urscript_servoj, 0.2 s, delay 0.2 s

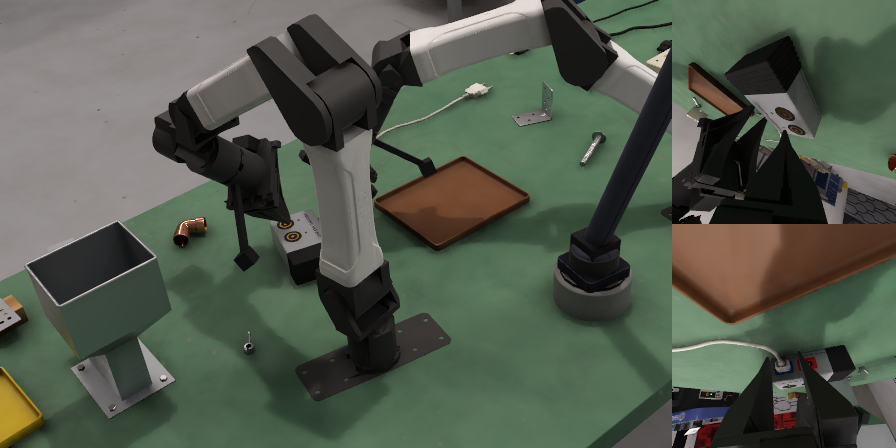R joints 60 53 52 45 76 -21, 323 207 30, 4 55 -84, -100 8 1, 36. L joints -21 -1 123 55 46 -59, 318 304 64, 28 -63 -72, 68 66 -32, 0. Camera -705 630 828, 75 -30 -59, -44 -89 -11
servoj([1.0473, 0.9213, 0.9067, 0.7804, 1.3252, -0.3720]) # right
rq_move(134) # right
servoj([-0.3702, -0.0130, 2.1496, 0.9663, 0.8110, -1.0365]) # left
rq_move(255) # left

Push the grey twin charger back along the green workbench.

servoj([1.0056, 0.5503, 1.2926, 0.7542, 1.3081, -0.4051]) # right
rq_move(117) # right
servoj([-0.2318, -0.0304, 2.0395, 1.0202, 1.0890, -0.6133]) # left
rq_move(128) # left
